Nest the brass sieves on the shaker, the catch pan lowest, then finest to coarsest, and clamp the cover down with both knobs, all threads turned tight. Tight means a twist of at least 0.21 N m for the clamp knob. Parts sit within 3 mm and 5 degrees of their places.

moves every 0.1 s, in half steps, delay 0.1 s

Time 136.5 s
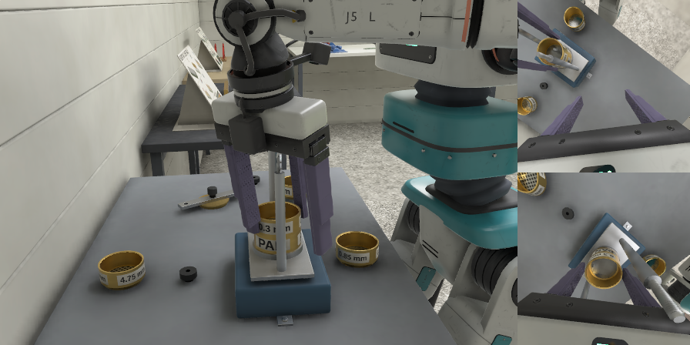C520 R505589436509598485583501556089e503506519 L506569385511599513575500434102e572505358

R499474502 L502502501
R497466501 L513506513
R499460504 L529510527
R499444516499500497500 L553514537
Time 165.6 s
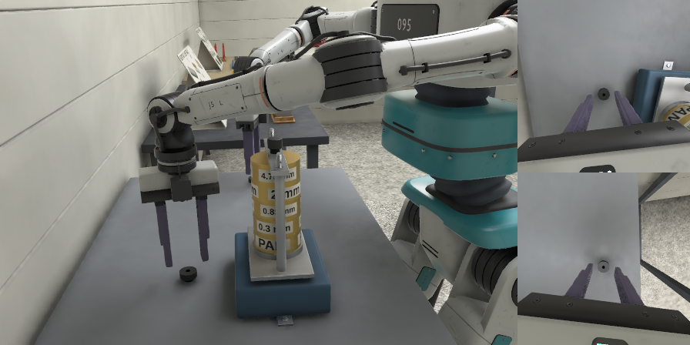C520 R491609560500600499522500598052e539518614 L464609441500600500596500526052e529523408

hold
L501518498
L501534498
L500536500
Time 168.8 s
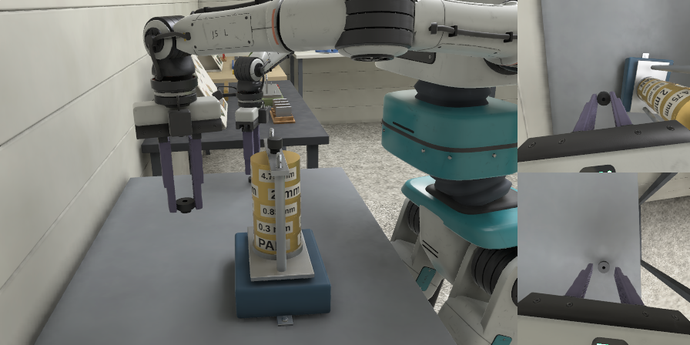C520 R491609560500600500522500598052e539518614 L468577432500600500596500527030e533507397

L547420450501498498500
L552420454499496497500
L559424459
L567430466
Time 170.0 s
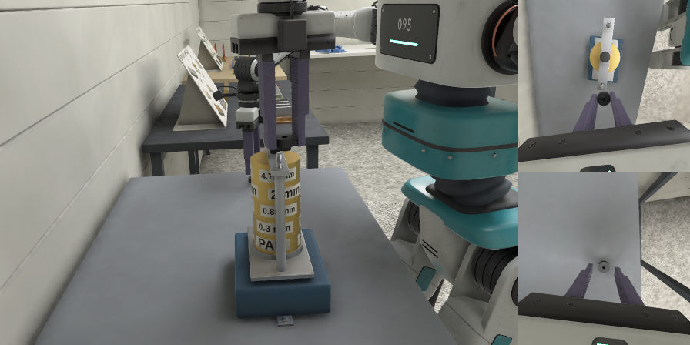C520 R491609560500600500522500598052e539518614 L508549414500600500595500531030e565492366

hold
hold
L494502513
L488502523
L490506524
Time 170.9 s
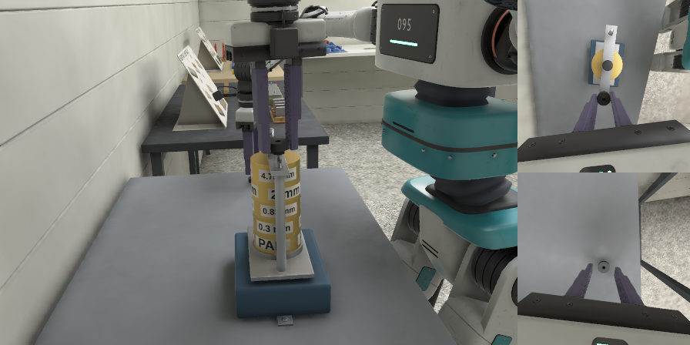C520 R491609560500600500522500598052e538518614 L505551418501600500595499531030e561492368

L500522500
L500514500
hold
hold
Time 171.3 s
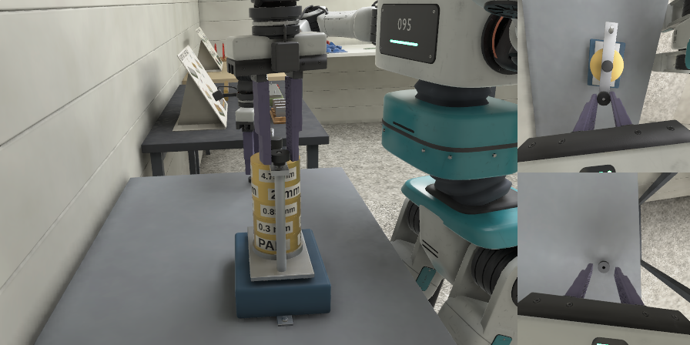C520 R491609560500600500522500598052e538518614 L506555419500600500595500531030e561494368

L499502497500544500500
L499502497500588500500e498506499
L499502497500602500500
L499502497500604500500
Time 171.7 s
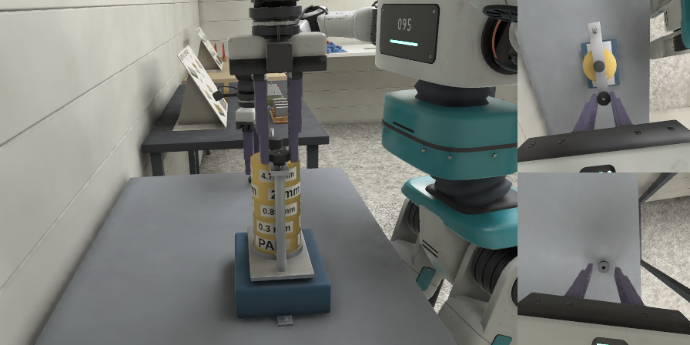C520 R491609560500600500522500598052e538518614 L506555419500600500600500499030e560495368

L499502497500606500500
L499502497500606500500e498508499
L499502497500604500500
L499502497500604500500
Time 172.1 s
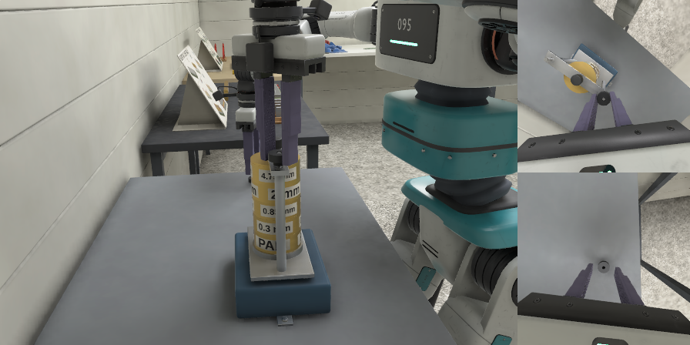C520 R491609560500600500522500598052e539518614 L506555419500600500575500434030e560497367

L499502497500604500500
L499502497500604500500e498506499
L499502497500604500500
L499502497500604500500
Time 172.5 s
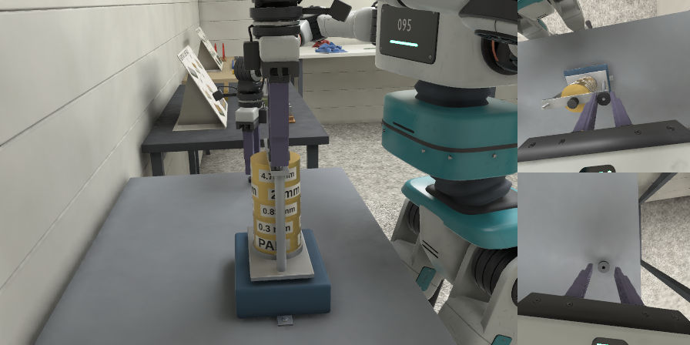C520 R491609560500600500522500598052e539518614 L506556419500600500495500400030e559500367

L499502497500604500500
L499502497500604500500e498508499
L499502497500604500500
L499502497500604500500
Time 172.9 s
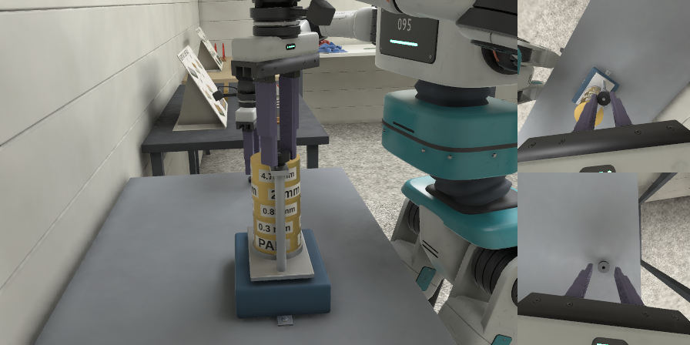C520 R491609560500600500522500598052e539518614 L506556419500600500424500434030e559502367

L499502497500604500500e501506498
L499502497500604500500
L499502497500604500500
L499502497500604500500
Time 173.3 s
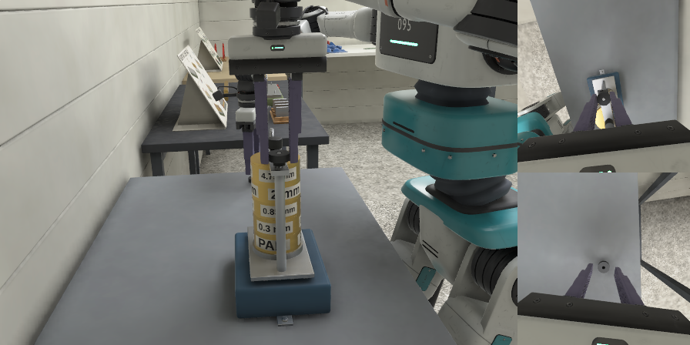C520 R491609560500600500522500598052e538518614 L506556419500600500400500509030e558504367

L499500497500604500500e497504501
L499500497500604500500
L499500497500604500500
L499500497500604500500
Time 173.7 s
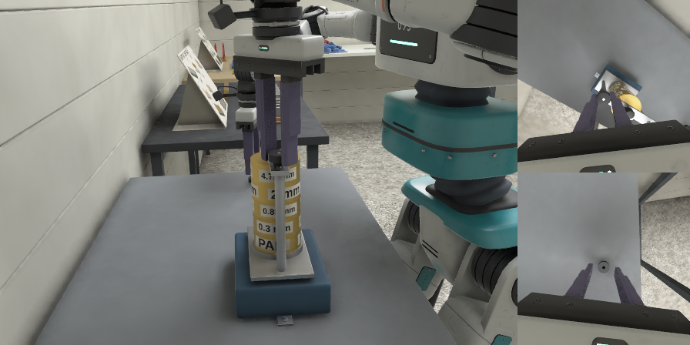C520 R491609560500600500522500598052e538518614 L506556419500600501430500571030e558506367

L499500497500604500500e497504501
L499500497500604500500
L499500497500604500500
L499500497500598500500e497504501
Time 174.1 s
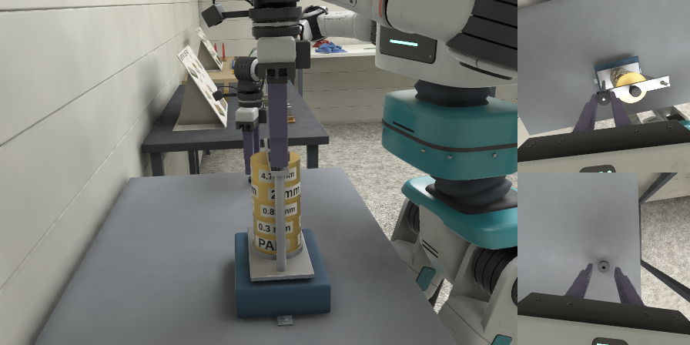C520 R491609560500600500522500598052e539518614 L506556419500600500502500600030e557508367

L499500497500560500500
L499500497500520500500
hold
hold
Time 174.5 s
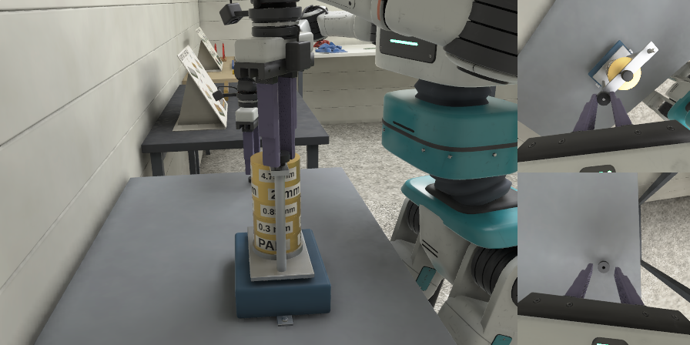C520 R491609560500600500522500598052e538518614 L506556419501600500556500583030e557508367

L499500497500498500510
hold
hold
hold
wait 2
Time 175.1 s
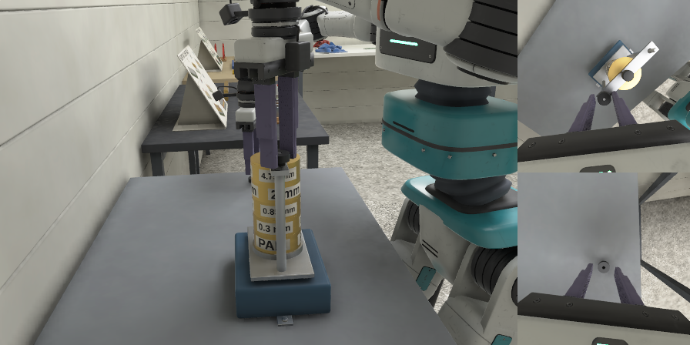C520 R491609560500600500522500598052e538518614 L506556418501600500556500583040e557508367

L499500502500492500500
L499500502500456500500
L500500500500416500500
L500500500500398500500e505490498
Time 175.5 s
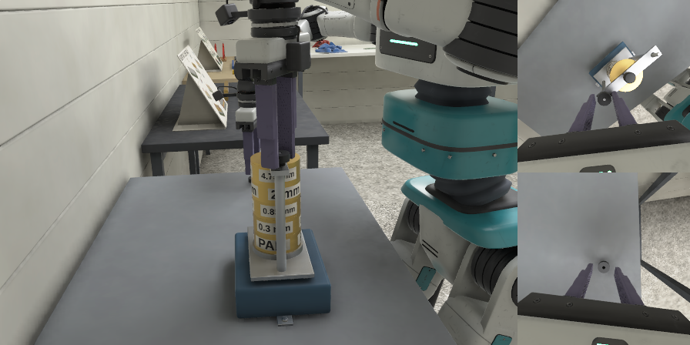C520 R491609560500600500522500598052e538518614 L506556418501600500543500590040e556508367

L500500500500396500500
L500500500500396500500
L500500500500396500500
L500500500500396500500e504488499
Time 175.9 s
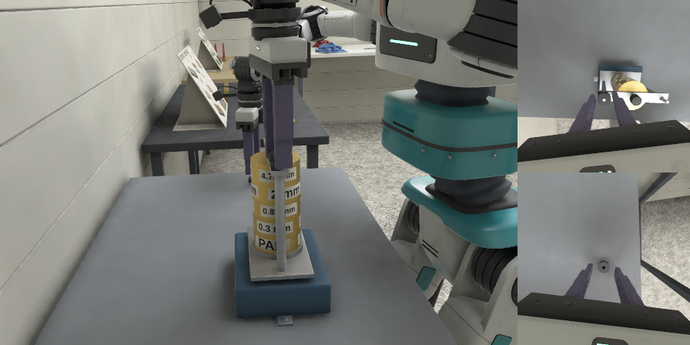C520 R491609560500600500522500598052e538518614 L506556418500600501475499597040e557507367

L500498500500396500500
L500498500500396500500
L500500500500396500500
L500502500500396500500e502488501
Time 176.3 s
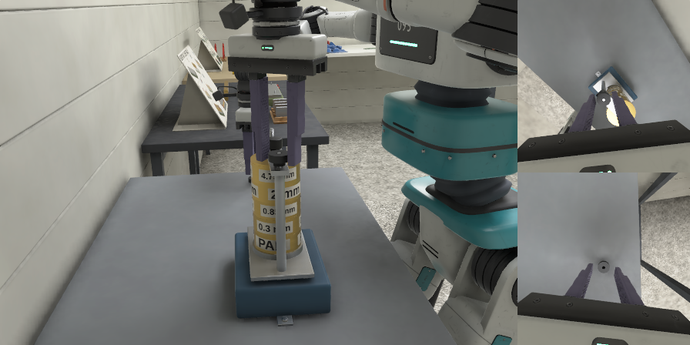C520 R491609560500600500522500598052e539518614 L505556418500600501408499540040e558505367

L500502500500396500500
L500500500500396500500
L500500500501396498500e501488503
L500498500501396498500
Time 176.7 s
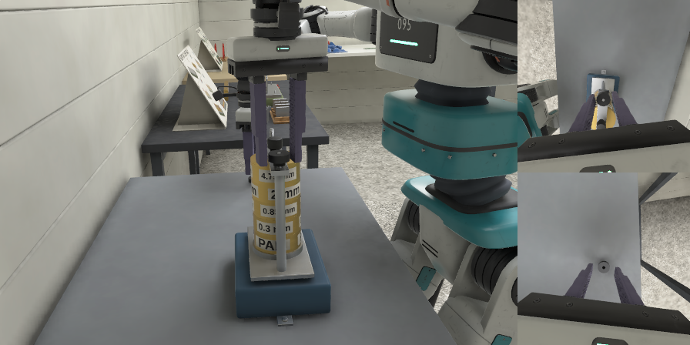C520 R491609560500600500522500598052e538518614 L506556418499600500408499462040e559503366

L500498500500396500500
L500500500500396500500
L500502500500396500500e504488499
L500500500500396500500
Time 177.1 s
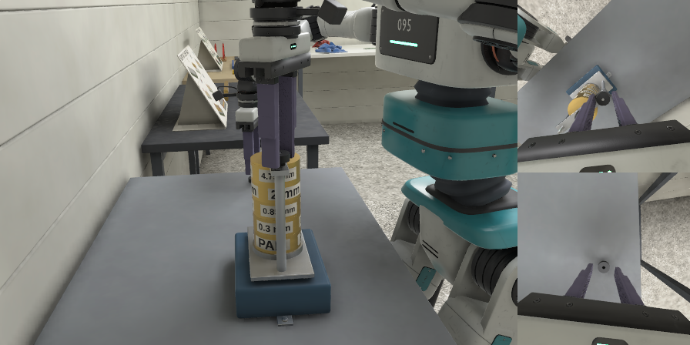C520 R491609560500600500522500598052e539518614 L506556418499600500463500407040e559501367

L500498500500396500500
L500500500500396500500
L500500500500396500500e504486501
L500500500502396501500
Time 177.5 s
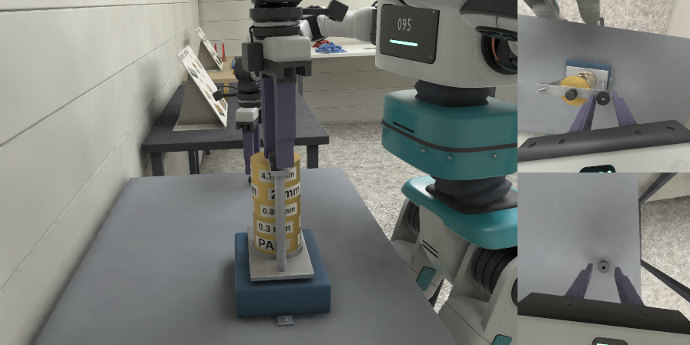C520 R491609560500600500522500598052e539518614 L506556418500600499542499409040e559499367

L500500500502396501500
L500500500500396500500e504488501
L500500500500402500500
L500500500500440500500
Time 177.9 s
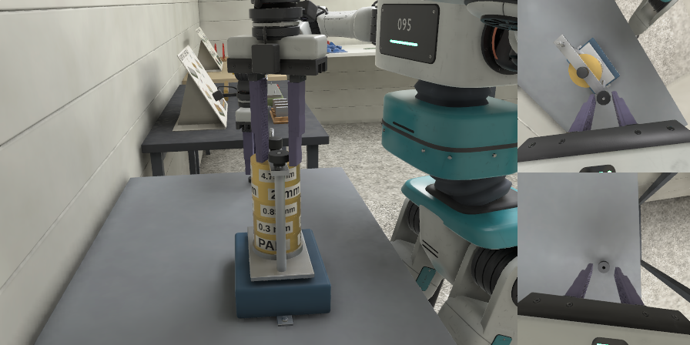C520 R491609560500600500522500598052e538518614 L505556418500600499594500467040e560496367

L500500500500480500500
hold
L500500500500502500460
hold
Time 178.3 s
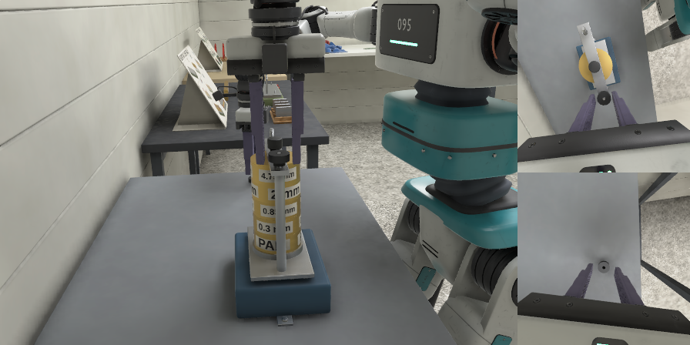C520 R491609560500600500522500598052e538518614 L505556418500600499600500494040e560495368

hold
hold
hold
hold
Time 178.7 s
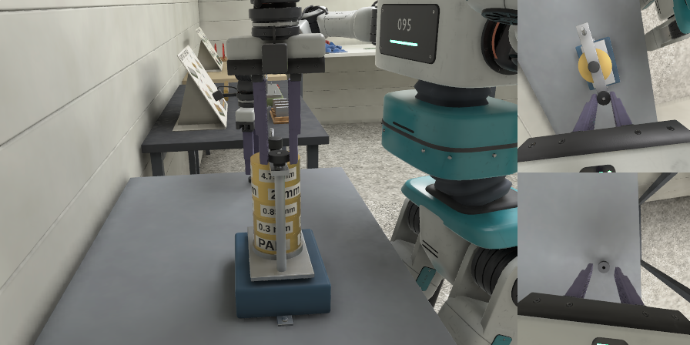C520 R491609560500600500522500598052e538518614 L506556418500600499600500493030e560495368

L498500499500506500500
L498500499500544500500
L498500499500584500500e498506499
L500500500500600500500
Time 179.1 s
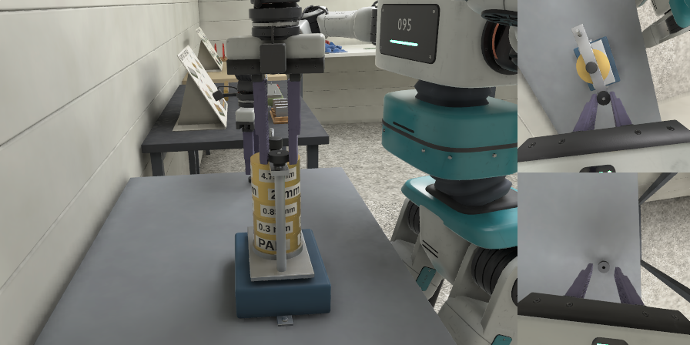C520 R491609560500600500522500598052e539518614 L506556418500600499598500479030e560496368

L500500500500604500500
L500500500500604500500e498508499
L500500500500604500500
L500500500500604500500
